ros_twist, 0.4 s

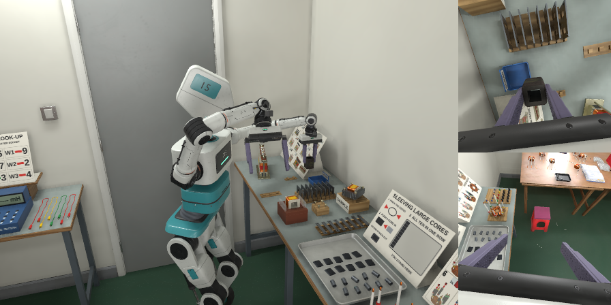R 429 -257 466, 27 -58 -77, -91 -42 0, 128. L 477 553 157, -1 -2 -100, -86 -51 2, 49. Base. Camera 728 -1478 1060, -33 86 -38, 94 33 -5

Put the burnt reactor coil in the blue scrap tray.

right_twist: {linear: {x: 0.000, y: 0.000, z: 0.000}, angular: {x: 0.00, y: 0.00, z: 0.00}}
right_gripper: {position: 0.128}
left_twist: {linear: {x: 0.108, y: 0.031, z: -0.081}, angular: {x: 0.00, y: 0.00, z: 0.10}}
left_gripper: {position: 0.039}
cmd_vel: {linear: {x: 0.000, y: 0.000}, angular: {z: 0.000}}
